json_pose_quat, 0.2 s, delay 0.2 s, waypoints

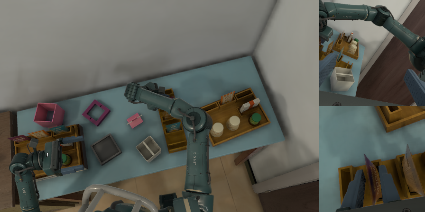R 553 -252 93, -1 -62 -78, -100 0 1, 23. L 356 104 288, -3 -100 -7, -95 1 32, 110. Base. Camera 89 -195 1236, 36 -1 -93, -23 -97 -7
{"right": {"position": [0.553, -0.252, 0.093], "rotation": [0.237, 0.668, -0.668, 0.228], "gripper": 0.023}, "left": {"position": [0.356, 0.104, 0.288], "rotation": [0.560, 0.586, -0.437, 0.389], "gripper": 0.110}, "base": [0.000, 0.000, 0.000]}

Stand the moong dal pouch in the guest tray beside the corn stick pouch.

{"right": {"position": [0.553, -0.253, 0.074], "rotation": [0.232, 0.673, -0.663, 0.230], "gripper": 0.019}, "left": {"position": [0.356, 0.103, 0.288]}, "base": [-0.001, 0.000, 0.000]}
